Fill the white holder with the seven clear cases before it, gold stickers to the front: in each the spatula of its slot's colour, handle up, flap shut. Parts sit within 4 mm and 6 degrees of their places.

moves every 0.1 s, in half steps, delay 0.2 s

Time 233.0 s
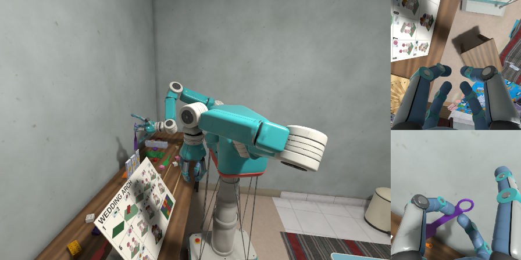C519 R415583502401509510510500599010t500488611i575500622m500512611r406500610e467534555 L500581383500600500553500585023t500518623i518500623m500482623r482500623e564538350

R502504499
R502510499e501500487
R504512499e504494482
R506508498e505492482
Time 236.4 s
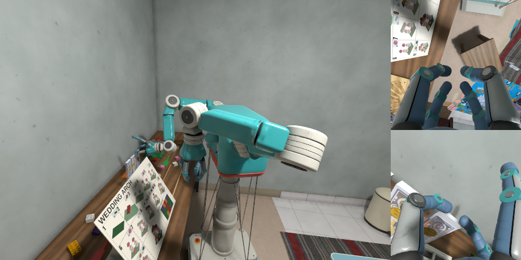C519 R414618502402517511511500599020t500484611i583500618m500517611r405500610e463553544 L500581383500600500553500585023t500518623i518500623m500482623r482500623e564538350

R510496499497502468500
R510494499495500468500e504470522
R510494499495500468500
R508494500497502468500i501500499
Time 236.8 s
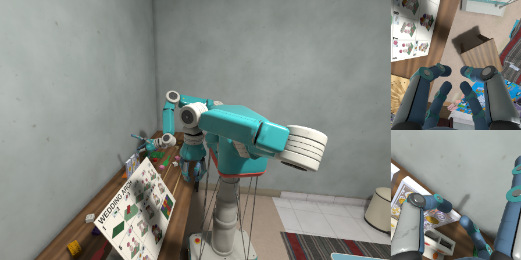C519 R416618502409539511512500599020t500484611i594500610m500517611r404500608e463547549 L500581383500600500553500585023t500518623i518500623m500482623r482500623e564538350

R508496498497502468500
R508498500495500468500
R504504501496500476500
R500512500499500488500
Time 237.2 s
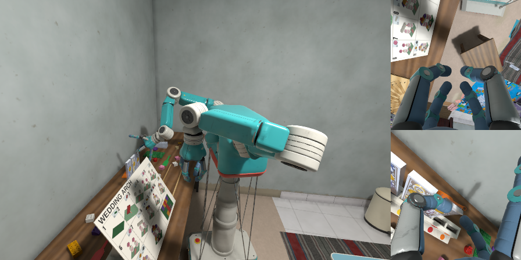C519 R418618501421561510513500599020t500484611i596500609m500517611r404500608e464542554 L500581383500600500553500585023t500518623i518500623m500482623r482500623e564538350

R492514500
R480506501499500498500
R474500505
R473498507
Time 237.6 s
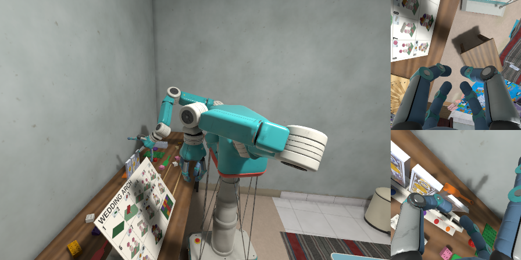C519 R418620501429569509513500599020t500484611i596500609m500517611r404500608e464542556 L500581383500600500553500585023t500518623i518500623m500482623r482500623e564538350

R476500504
R480500503
R488502501
R494504502
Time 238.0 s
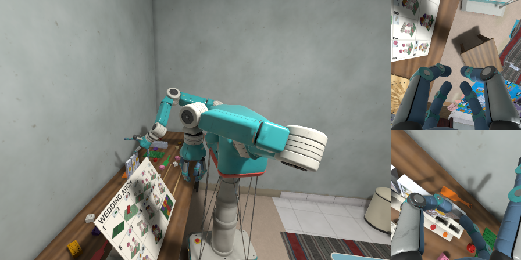C519 R412621502429570509513500599020t500484611i596500609m500517611r404500608e463544557 L500581383500600500553500585023t500518623i518500623m500482623r482500623e564538350

R498508501t500499500
R500510500
R500510500t500499501
R501508502500500500500
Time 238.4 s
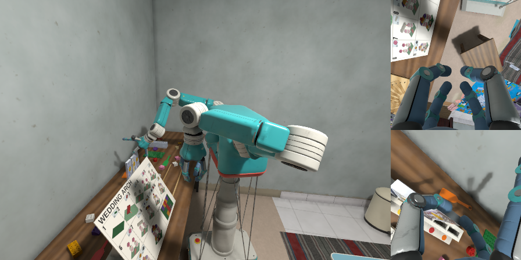C519 R410622502429570509513500599019t500484610i596500609m500516610r404500608e463545557 L500581383500600500553500585023t500518623i518500623m500482623r482500623e564538350

R502508501t500499502m500501502
hold
Rt500498502
R506508500t500496502m500504502
R513506501
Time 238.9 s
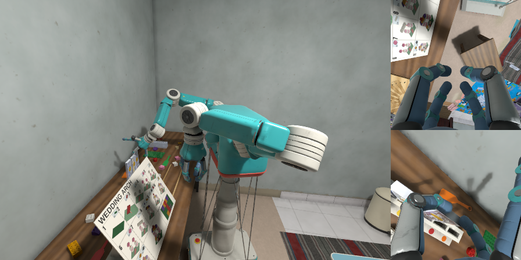C519 R410622502428569509513500599019t500484610i596500609m500516610r404500608e463545557 L500581383500600500553500585023t500518623i518500623m500482623r482500623e564538350

R516494500t500495502m500505503
R512476499
R506458498t500497502
R504448499t500501500m500500499e510464508
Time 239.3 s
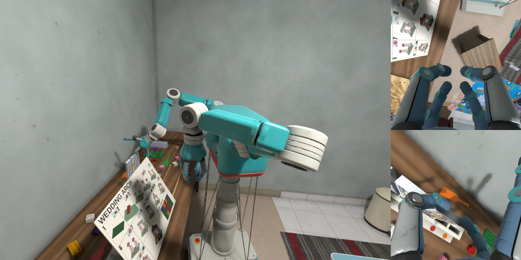C519 R412621502429570509513500599025t500481612i596500609m500519612r404500608e463545557 L500581383500600500553500585023t500518623i518500623m500482623r482500623e564538350

R504458501t500502499m500498499e509470502
R502478501m500498498
hold
hold
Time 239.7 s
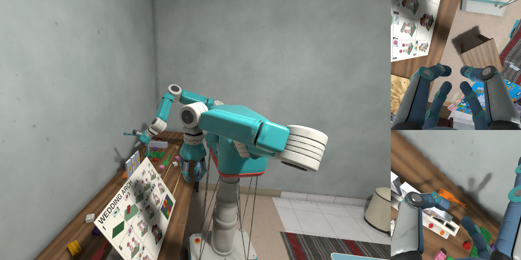C519 R412613502429570509513500599026t500480612i596500609m500520612r404500608e465538558 L500581383500600500553500585023t500518623i518500623m500482623r482500623e564538350

hold
R502496499t500498502m500502502
Rt500487509m500513510
Rt500470514m500533515
Rt500455511m500547511
Rt500461504m500543503
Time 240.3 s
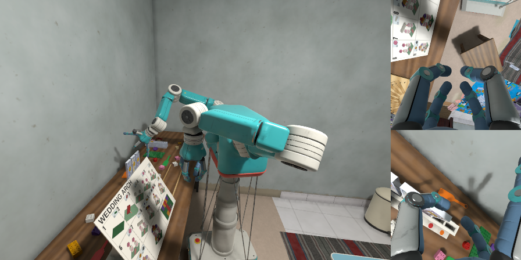C519 R412612502429570509513500599030t500478614i596500609m500521614r404500608e465538558 L500581383500600500553500585023t500518623i518500623m500482623r482500623e564538350

Rt500473498
hold
hold
Rt500498499
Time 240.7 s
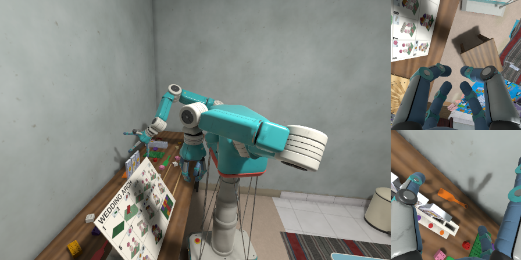C519 R412612502429570509513500599122t500433625i596500609m500568625r404500608e465538558 L500581383500600500553500585023t500518623i518500623m500482623r482500623e564538350

R502498514499500498500t500510500m500492500
R502500539500500494500t500512500m500488500
R502502570499500488500t500512500m500489500
R502502599498500484500t500508499m500490499
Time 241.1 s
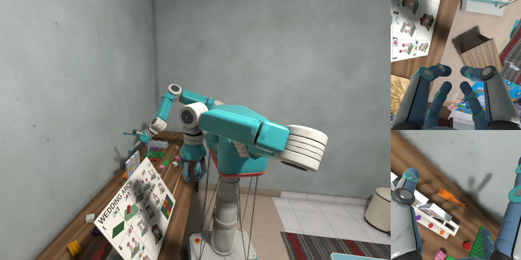C519 R412612503429570509513500599126t500429623i596500609m500571623r404500608e465538560 L500581382500600500553500585023t500518623i518500623m500482623r482500623e564538350

R505504617497500480500t500506500m500489500
R505506623496500478500t500505500m500489500e533488605
R505504623499500480500t500505500m500488500
R504502621499500480500t500506500m500489500
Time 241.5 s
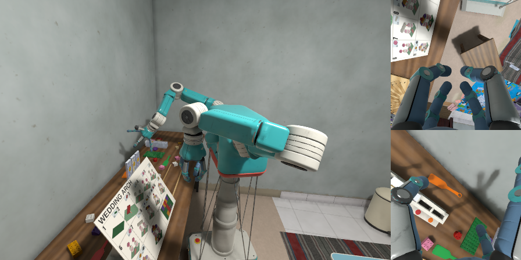C519 R413614523438578508513500599100t500443623i596500609m500556623r404500608e468536578 L500581383500600500553500585023t500518623i518500623m500482623r482500623e564538350

R504506621498500478500t500507500m500488500
R503510624498500478500t500508500m500488500
R505514623498500478500t500508500m500494500e546508568
R504520619499500480500t500508500m500495500e540512555
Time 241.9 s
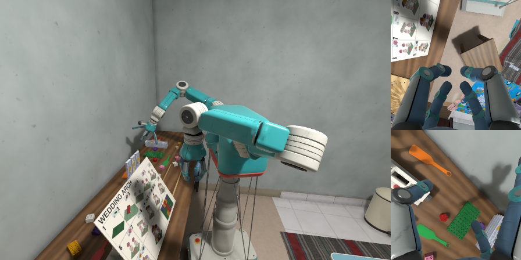C519 R414616550451587506513500599080t500450623i596500609m500543623r404500608e478535599 L500581383500600500553500585023t500518623i518500623m500482623r482500623e564538350

R503526617497500480500t500509500m500496500e534518547
R503534617497500480500t500502500m500494499
R503538617499498480500t500511497i497500503m500480494r501500502
R502540615498498478500t500503500i501500500m500498500r499500500
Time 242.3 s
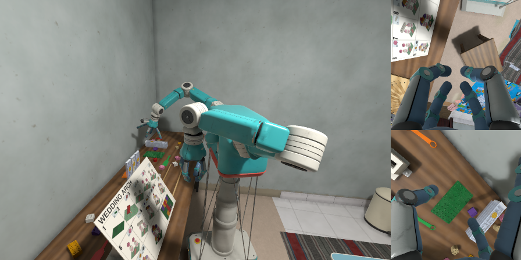C519 R416621576466594504513500599063t500459623i596500608m500536623r404500608e487538612 L500581383500600500553500585023t500518623i518500623m500482623r482500623e564538350

R502540613498500478500t500512498i498500502m500489497r502500502
R502540615499500480500t500500501i501500499m500509502r499500500
R504540613499498480500
R503540611499498480500m500509502
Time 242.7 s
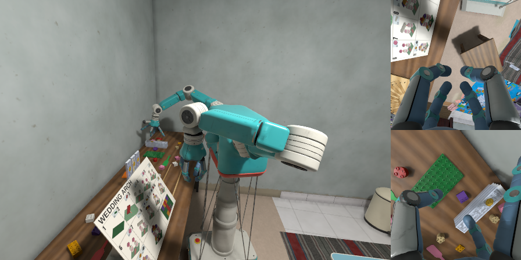C519 R417630601482598502513500599046t500467623i595500609m500526622r403500608e490546618 L500581383500600500553500585023t500518623i518500623m500482623r482500623e564538350

R502534597500500484500
R502524576501500487500
R502514545500500492500
R501504518
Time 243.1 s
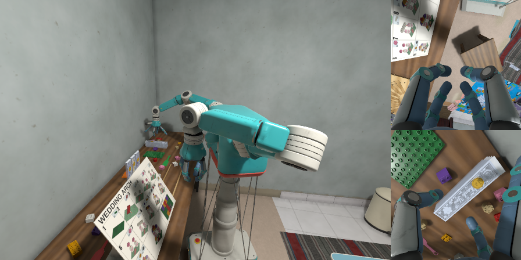C519 R418639625497600500513500599053t500466623i595500610m500533623r404500608e486556617 L500581383500600500553500585023t500518623i518500623m500482623r482500623e564538350

R501498504
hold
hold
R492514500
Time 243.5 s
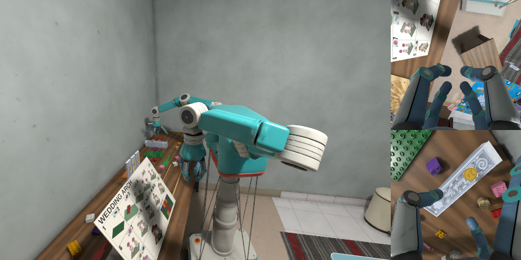C519 R418641631500600500513500599054t500466623i595500610m500533623r404500608e484561616 L500581383500600500553500585023t500518623i518500623m500482623r482500623e564538350

R482534501
R475548501
R475550501
R485548500
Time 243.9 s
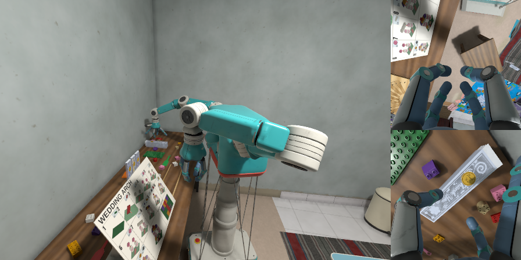C519 R415646631500600500513500599054t500466623i595500610m500533623r404500608e481565613 L500581383500600500553500585023t500518623i518500623m500482623r482500623e564538350

R496542501
R501536502
R500532500
R500518500
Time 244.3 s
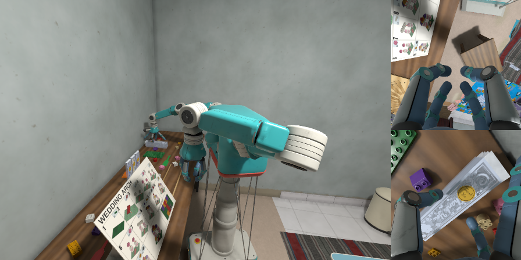C519 R413657631500600500513500599054t500466623i595500610m500533623r404500608e476578605 L500581383500600500553500585023t500518623i518500623m500482623r482500623e564538350

hold
hold
hold
Rt500505500m500495500
hold
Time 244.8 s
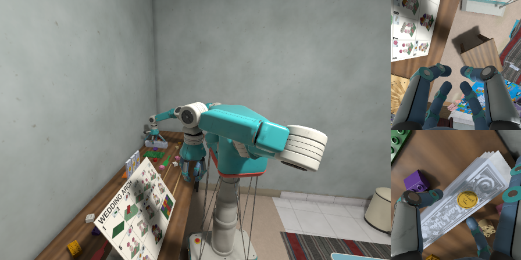C519 R413660631500600500513500599054t500466623i595500610m500533623r404500608e475583601 L500581383500600500553500585023t500518623i518500623m500482623r482500623e564538350

Rm500495500
Rt500505500m500495500
Rt500505500m500495500
Rt500502500m500495500
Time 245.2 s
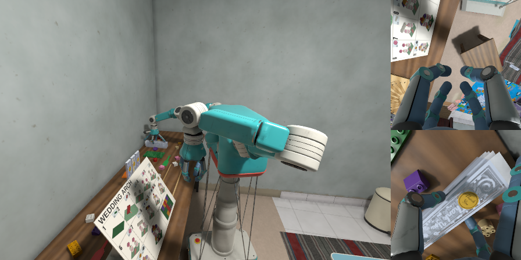C519 R413660631500600500513500599044t500471623i595500610m500529623r404500608e475583601 L500581383500600500553500585023t500518623i518500623m500482623r482500623e564538350

Ri501500499m500496499r502500502
R502498499t500501499i499500500r503500503
R508498500t500502499i499500501r504500503
R522496498r504500503
R536496496
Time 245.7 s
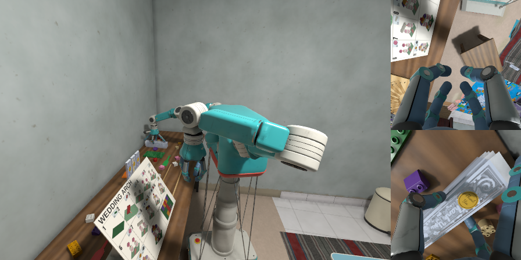C519 R413660631500600500513500599042t500472623i593500611m500527623r405500610e475583602 L500581383500600500553500585023t500518623i518500623m500482623r482500623e564538350

R548496493m500498499r502500502e535436553
R554496492e533442545
R552496492e538456539
R544496494i499500501m500497499e533468530
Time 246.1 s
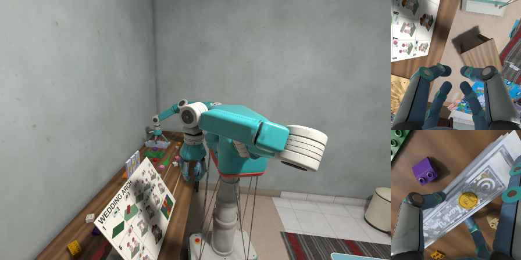C519 R421660630500600500513500599043t500472623i593500611m500528623r408500612e481572613 L500581383500600500553500585023t500518623i518500623m500482623r482500623e564538350

R524496498t500503499r500500499
R508496498
hold
R500498500r500500501
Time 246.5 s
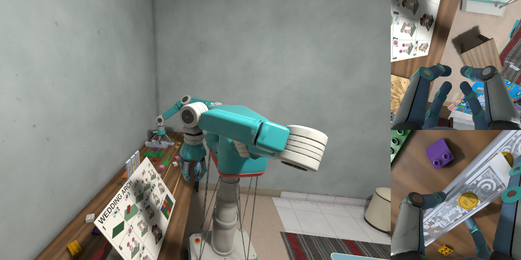C519 R428660629500600500513500599042t500472623i593500612m500528623r410500613e487564619 L500581383500600500553500585023t500518623i518500623m500482623r482500623e564538350

Rt500502500
Rt500501500m500499500r501500501
Rt500499500m500501500r501500500
Rt500498500m500503500
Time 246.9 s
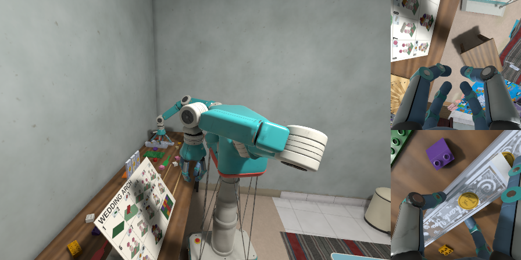C519 R428660629500600500513500599042t500472623i593500612m500528623r409500613e487565619 L500581383500600500553500585023t500518623i518500623m500482623r482500623e564538350

Rt500496500m500504500
Rt500495500m500504500
Ri502500499m500504500r497500498
Ri503500498r496500498
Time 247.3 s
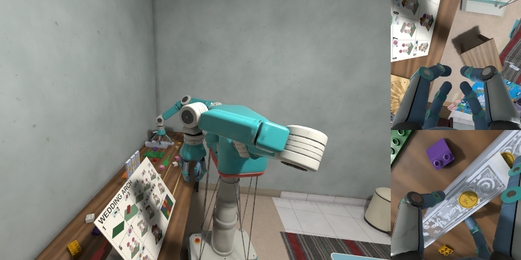C519 R428660629500600500513500599048t500469623i593500612m500531623r410500613e487565619 L500581383500600500553500585023t500518623i518500623m500482623r482500623e564538350

Ri503500497r495500497
Rr497500497
R500494500i502500498r498500498
R494486502
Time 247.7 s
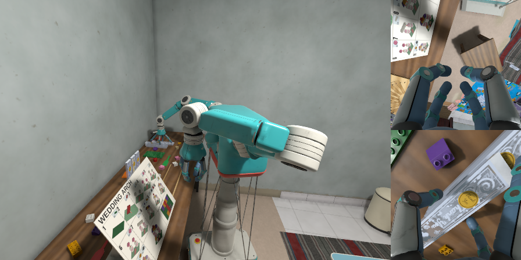C519 R428660629500600500513500599054t500466623i594500610m500534623r405500610e487565619 L500581383500600500553500585023t500518623i518500623m500482623r482500623e564538350

R484480502i501500499r497500497
R464486504
R448494506
R444500507
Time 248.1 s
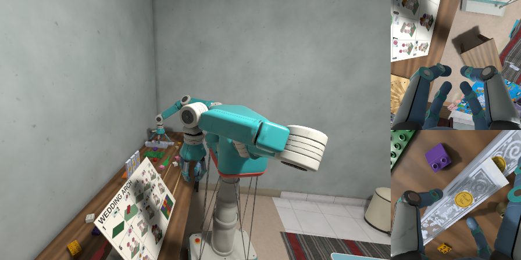C519 R425657629500600500513500599054t500466623i596500609m500534623r407500611e487564618 L500581383500600500553500585023t500518623i518500623m500482623r482500623e564538350

R448500508
R466508505
R484516502
R497512503
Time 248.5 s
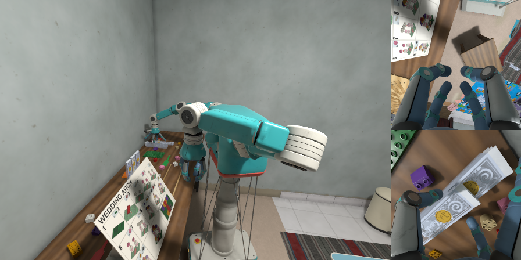C519 R414658631500600500513500599054t500466623i596500608m500534623r406500611e478576608 L500581383500600500553500585023t500518623i518500623m500482623r482500623e564538350

R501504502
hold
hold
Rt500504500m500496500r497500498
Rt500505500m500495500
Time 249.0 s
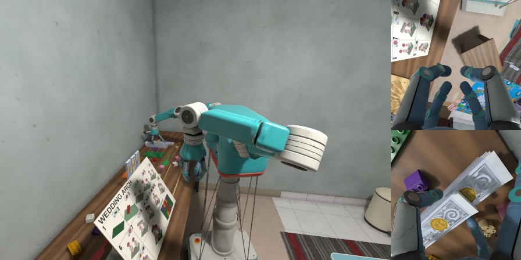C519 R413660631500600500513500599054t500466623i596500608m500534623r406500611e475583602 L500581383500600500553500585023t500518623i518500623m500482623r482500623e564538350

Rt500505500m500495500
Rt500505500m500495500
Rt500505500m500495500
Rt500505500m500495500
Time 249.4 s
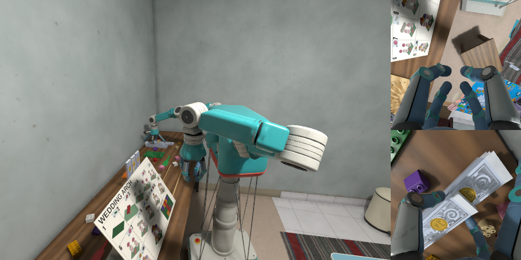C519 R413660631500600500513500599045t500471623i596500608m500530623r404500609e475583602 L500581383500600500553500585023t500518623i518500623m500482623r482500623e564538350

R500494500t500501499i499500501m500498499r501500500
R502474499r502500501
R506448498i498500502r502500502
R515414500i498500502
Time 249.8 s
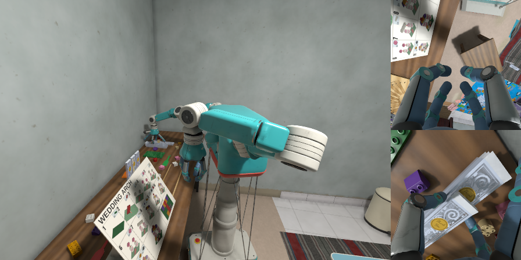C519 R413660631500600500513500599043t500473624i596500609m500528624r405500609e475583602 L500581383500600500553500585023t500518623i518500623m500482623r482500623e564538350

R520392499501500502500
R530382496499500504500
R540382493499500504500i499500501
R546384494500498506500e572412545
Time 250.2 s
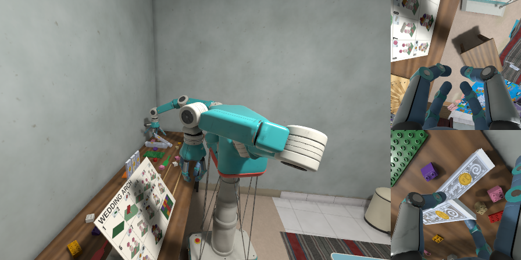C519 R415640631499600501513500599043t500472623i594500610m500528623r406500610e481564612 L500581383500600500553500585023t500518623i518500623m500482623r482500623e564538350

R550386493500498506500r500500499
R550392484500500506500i501500499
R545404473502500506500r500500499
R530436442502500506500r500500501
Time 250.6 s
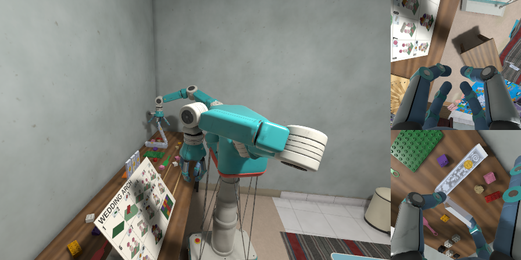C519 R425615629494600501513500599043t500472623i594500611m500528623r407500611e497545623 L500581383500600500553500585023t500518623i518500623m500482623r482500623e564538350

R514472407i499500500r499500500
R504492387499500502500i499500501
R502500379499500504500r501500501e481482482
R504502377r501500500
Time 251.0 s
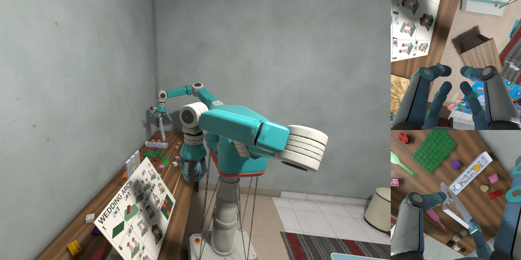C519 R430604614490599502513500599043t500472623i594500611m500528623r406500610e506539626 L500581383500600500553500585023t500518623i518500623m500482623r482500623e564538350

R505500374501500504500
R503502375499500504500i501500499r501500500
R504502377499500504500i501500499
R504500379499500504500
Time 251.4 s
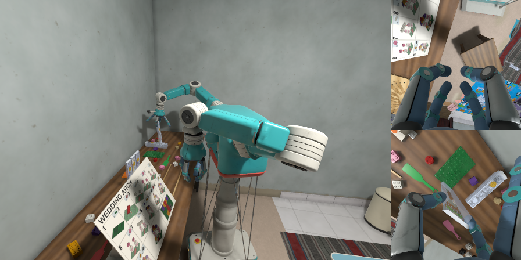C519 R430605587486599502513499599043t500472623i594500611m500528623r407500611e500536622 L500581383500600500553500585023t500518623i518500623m500482623r482500623e564538350

R504500377499500504500i499500500r499500500e446480440
R504500377499500504500i499500501
R504500377501500504500
R504502377501500504500
